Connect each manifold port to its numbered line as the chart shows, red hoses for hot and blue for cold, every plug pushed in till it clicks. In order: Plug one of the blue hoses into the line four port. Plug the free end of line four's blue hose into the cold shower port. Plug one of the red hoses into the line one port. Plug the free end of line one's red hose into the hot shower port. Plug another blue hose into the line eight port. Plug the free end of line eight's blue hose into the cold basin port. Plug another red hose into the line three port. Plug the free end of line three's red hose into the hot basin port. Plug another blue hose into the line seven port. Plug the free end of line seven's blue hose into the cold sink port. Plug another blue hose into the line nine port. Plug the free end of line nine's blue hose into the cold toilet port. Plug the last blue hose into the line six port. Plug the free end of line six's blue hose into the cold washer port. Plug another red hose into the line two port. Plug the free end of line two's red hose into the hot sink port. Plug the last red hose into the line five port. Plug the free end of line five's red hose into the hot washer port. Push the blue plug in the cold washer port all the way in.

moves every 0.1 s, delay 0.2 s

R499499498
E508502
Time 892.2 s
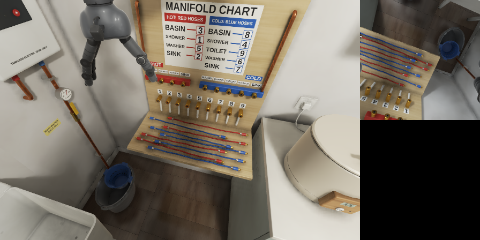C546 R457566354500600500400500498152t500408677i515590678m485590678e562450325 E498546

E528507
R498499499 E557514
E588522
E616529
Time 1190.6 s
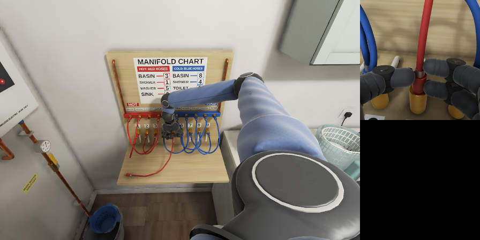C537 R487707468508595531400508500011t500482658i515514659m485516659e571577403 E452537

R500494492
R500491486t500496499
R496488476497500500500
R492486466496500499500t500507500i500496500m500496500
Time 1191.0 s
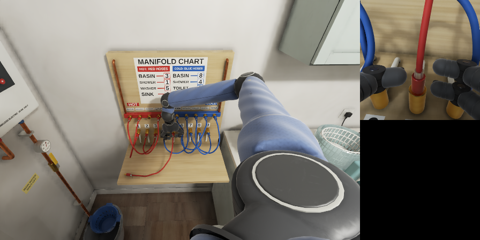C537 R488706466508595530400509500031t500472659i515525660m485525660e572577403 E452537

R493485457496500499500t500514500i500488500m500488500
R497485451496500499500t500505499i500498499m500498499
R506488449t500501500i500498500m500498500e512494497
R513491448498500500500t500501500i500495500m500495500
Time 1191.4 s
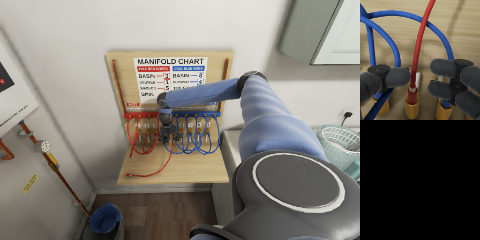C537 R485700450508596526400509499016t500480659i515519660m485519660e574576402 E452537

R517492449t500502500i500496500m500496500
R518493449t500504500i500495500m500495500
R515493448t500504500
R511496450499498499500t500504500
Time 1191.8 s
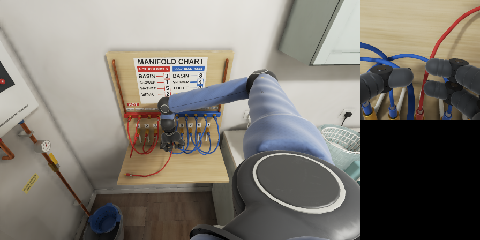C537 R490697429508597524400509499013t500481658i515516660m485516660e582573400 E452537

R494504462498492499500t500504497i500496498m500496498
R475513476497486499500t500505496i500494497m500494497e482506506
R464518487496483500500t500501498i500499498m500499498
R462518493497483500500t500492501i500508501m500508501
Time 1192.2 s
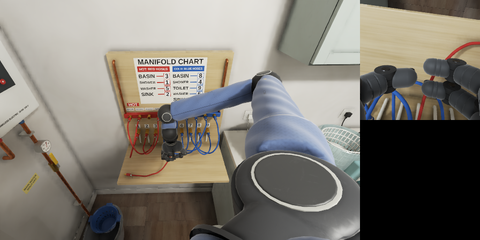C537 R490698411506597524401509490004t500485657i515512659m485512659e585574399 E452537

R462518494497482500500t500487503i500514502m500515502
R462518494497482500500t500489502i500513502
R462518493497482500500
R461518492498482500500
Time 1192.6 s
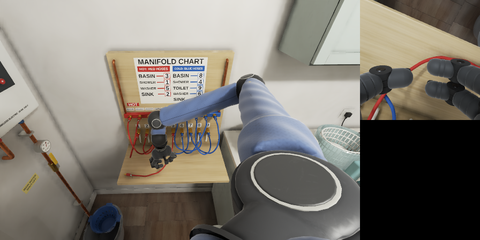C537 R473707408501598520407509463020t500478658i515520659m485520659e573579403 E452537

R460519493498482500500i500501500e467511504
R460519493498482500500
R461518493498483500500
R461518493498483499500
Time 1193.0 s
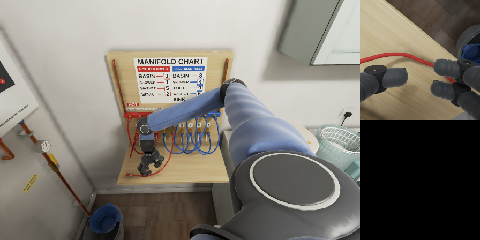C537 R456716406498599515421508439029t500474658i515525660m485525660e557585405 E452537

R461517495498482499500
R461516496498482499500
R464514499498482499500e463507498
R466512502498482499500
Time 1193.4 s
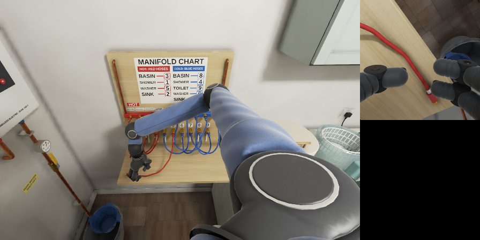C537 R438725404496599510441506419029t500474658i515525660m485525660e541591406 E452537

R469510507498483499500
R472508511498483500500
R478504516498484500500
R484500517498487500500
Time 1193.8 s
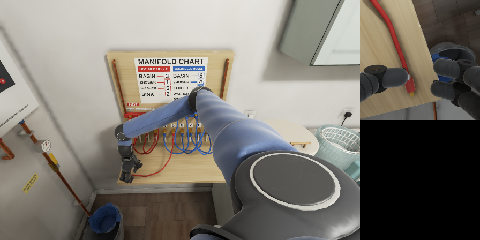C537 R424731406496600505466504406029t500474658i515525660m485525660e525593405 E452537

R490498515499490500500
R494498511499493500500
R498498506
hold
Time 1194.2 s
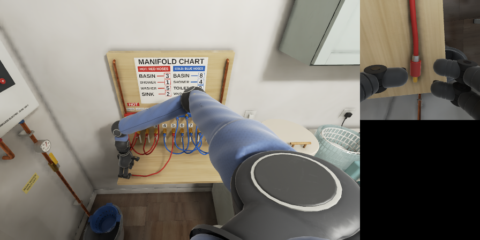C537 R417732413496600501484501401029t500474658i515525660m485525660e516593404 E452537

hold
hold
R500510499500500502500t500501500i500499500m500499500
R500520500500501503500t500505499i500496499m500496499e500512497
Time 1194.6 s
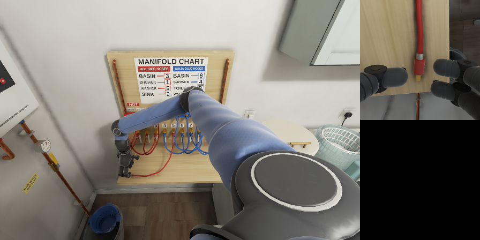C537 R417732414496600501485500401029t500474658i515525660m485525660e516593404 E452537

R501521500t500501500i500499500m500499500e498511496
R500516500500500501500t500505498i500496498m500496498
R500515499t500500501i500499501m500499501
R501515498t500502499i500497499m500498499
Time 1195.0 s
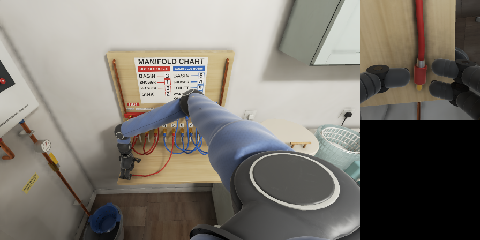C537 R417740415493600501484500401024t500476658i515523660m485523659e515596403 E452537

R501510498t500498501i500501501m500501501
R500505499t500499501i500500501m500500501
hold
hold
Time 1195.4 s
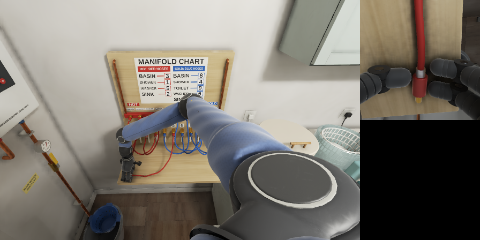C537 R417746415493600501485500401021t500477658i515521659m485521659e514600402 E452537

Rt500504500i500498501m500496500
Rt500505500i500496501m500495500
Rm500495500
Rt500499501i500497502m500499500
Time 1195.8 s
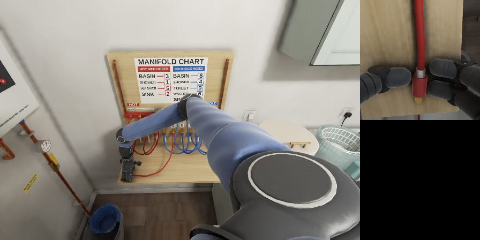C537 R416746415493600501485500401019t500479658i515520659m485520660e514600402 E452537

Rt500498500i500497501
Ri500496501
R501501500i500496501
Ri500496501
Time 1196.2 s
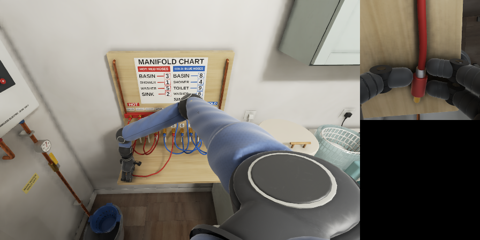C537 R416746415493600501485500401015t500479658i515516659m485518661e514600402 E452537

Rt500503499i500499500m500497498
Rt500509496i500496498m500492496
Rt500514493i500492496m500489495
Rt500514493i500491496m500488495
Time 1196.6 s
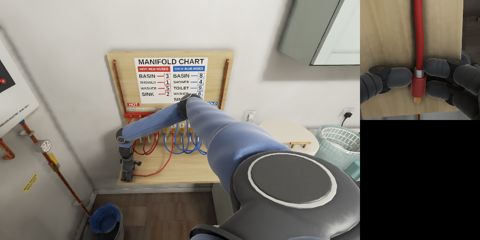C537 R416746415493600501484500401014t500479658i515513659m485517660e514600402 E452537

hold
Rt500513493i500490496
R501497499
R501492499
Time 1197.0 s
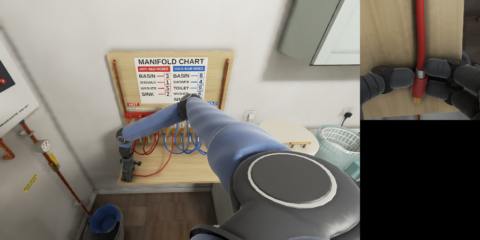C537 R416746415493600501484500401011t500482657i515513658m485516660e514600402 E452537

R501485499
R501479497500501500500
R506477488501505500500
R513478478501510499500
